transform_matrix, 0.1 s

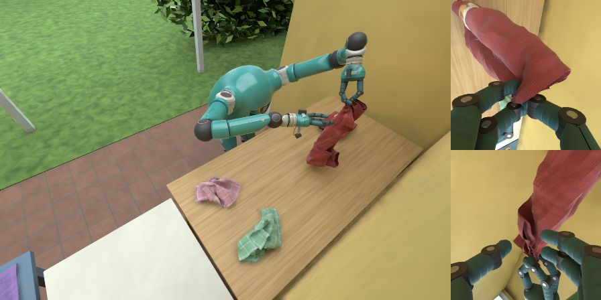R 571 -31 1155, 57 82 -2, -74 51 -43, 34, tips 0 -26 144, 12 26 146, -12 26 146. L 586 65 1220, 50 -30 -82, 86 7 50, 0, tips 0 -2 142, 12 -14 146, -12 6 142. Base. Camera 853 -808 1763, -51 40 -76, 60 80 2
right matrix: 0.344 -0.745 0.572 0.571 -0.267 0.507 0.820 -0.031 -0.900 -0.435 -0.024 1.155; gripper: 0.034; thumb: 0.000 -0.026 0.144; index: 0.012 0.026 0.146; middle: -0.012 0.026 0.146
left matrix: 0.094 0.863 0.497 0.586 0.952 0.068 -0.297 0.065 -0.290 0.501 -0.815 1.220; gripper: 0.000; thumb: 0.000 -0.002 0.142; index: 0.012 -0.014 0.146; middle: -0.012 0.006 0.142
base: 0.000 0.000 0.000

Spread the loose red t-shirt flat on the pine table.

right matrix: 0.399 -0.722 0.565 0.586 -0.266 0.498 0.825 -0.020 -0.877 -0.480 0.007 1.153; gripper: 0.040; thumb: 0.000 -0.029 0.145; index: 0.012 0.028 0.146; middle: -0.012 0.028 0.146
left matrix: 0.094 0.863 0.497 0.586 0.952 0.068 -0.298 0.065 -0.291 0.501 -0.815 1.220; thumb: 0.000 -0.025 0.125; index: 0.012 0.011 0.134; middle: -0.012 0.018 0.133
